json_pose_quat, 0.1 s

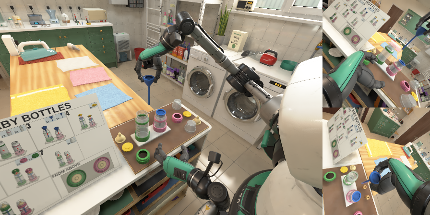R 546 -156 1153, 1 1 -100, 86 51 1, 32, tips 15 22 124, 24 69 125, 6 69 125, -10 42 56, -22 41 51. L 365 -85 957, 60 -73 -34, -77 -63 0, 70, tips 15 -4 125, 24 -89 126, 6 -90 126, -10 -40 66, -21 -39 60. Base. Camera 198 234 1420, 46 -64 -61, -78 -62 6
{"right": {"position": [0.546, -0.156, 1.153], "rotation": [0.001, 0.496, 0.868, 0.008], "gripper": 0.032, "thumb": [0.015, 0.022, 0.124], "index": [0.024, 0.069, 0.125], "middle": [0.006, 0.069, 0.125], "ring": [-0.010, 0.042, 0.056], "little": [-0.022, 0.041, 0.051]}, "left": {"position": [0.365, -0.085, 0.957], "rotation": [0.245, 0.738, -0.352, 0.521], "gripper": 0.070, "thumb": [0.015, -0.004, 0.125], "index": [0.024, -0.089, 0.126], "middle": [0.006, -0.090, 0.126], "ring": [-0.010, -0.040, 0.066], "little": [-0.021, -0.039, 0.060]}, "base": [0.000, 0.000, 0.000]}

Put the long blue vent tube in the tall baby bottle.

{"right": {"position": [0.535, -0.114, 1.173], "rotation": [0.000, 0.496, 0.868, 0.008], "gripper": 0.017, "thumb": [0.016, 0.035, 0.122], "index": [0.023, 0.062, 0.124], "middle": [0.006, 0.063, 0.123], "ring": [-0.011, 0.042, 0.057], "little": [-0.021, 0.041, 0.051]}, "left": {"position": [0.365, -0.085, 0.958], "gripper": 0.071}}
